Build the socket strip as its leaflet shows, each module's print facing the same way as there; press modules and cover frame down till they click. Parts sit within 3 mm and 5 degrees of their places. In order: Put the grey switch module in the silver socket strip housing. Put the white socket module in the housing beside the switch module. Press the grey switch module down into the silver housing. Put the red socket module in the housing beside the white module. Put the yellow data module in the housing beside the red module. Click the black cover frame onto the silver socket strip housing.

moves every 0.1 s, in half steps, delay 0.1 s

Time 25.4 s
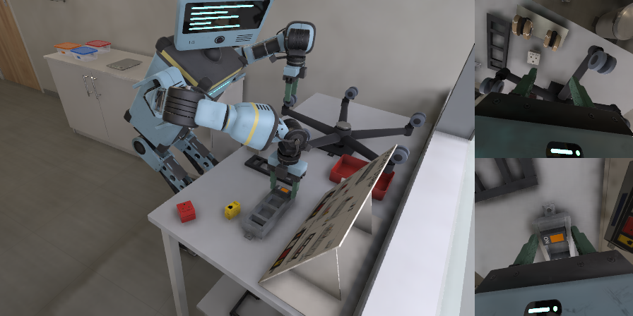C536 R543660431500600500579500439065e469584425 L558624519500600501547499588065e571583593

R486450485 L496606443
R466446461 L497602447500502500500
R445452437 L497594453500502500500
R436462427 L496572468
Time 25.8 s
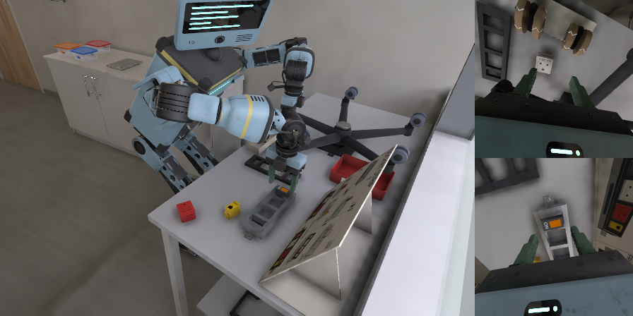C536 R537650425500600500579500439065e459581423 L557647508500600501549499587065e571595582

R439468431 L499548486
R454478450500500500500 L501524496
R471486468
R488494484
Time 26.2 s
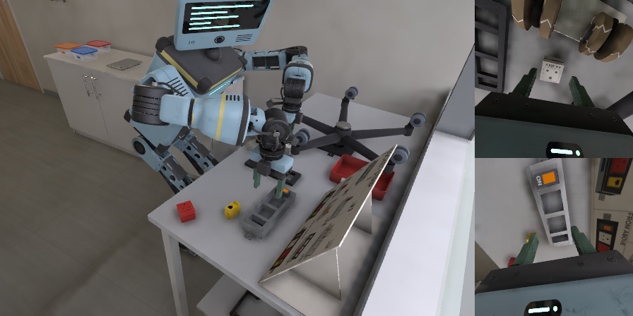C536 R526644412501600500579500439065e449581420 L557656504500600500549500587065e571598580

R497498495
hold
R500500500
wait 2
L501516496
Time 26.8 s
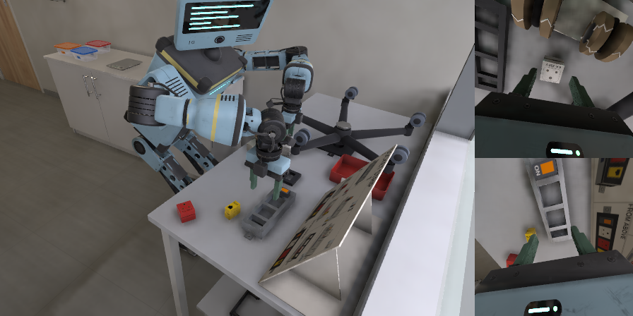C536 R525643410500600500579500439065e448581420 L557656504500600500549500587065e571598580

L500532492498500500500
L500534494
L499526496
L500516498
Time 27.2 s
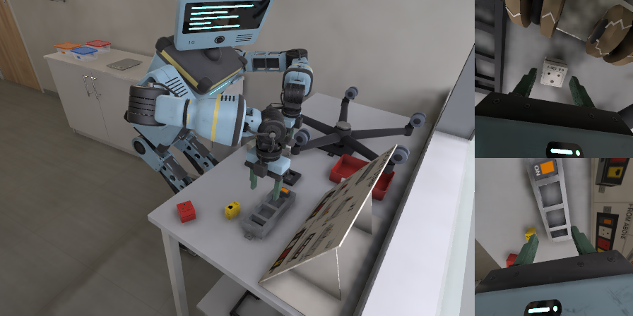C536 R525643410500600500579500439065e448581420 L557662503500600500549500587065e572602579

L500508500
hold
hold
hold
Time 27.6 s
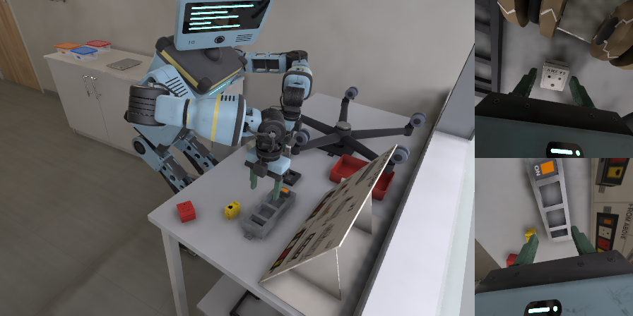C536 R525643410500600500579500439065e448581420 L557663503500600500549500587065e572603579

L500500500500500500460
L500500500500500500460
L500500500500500500460
L500500500500500500490
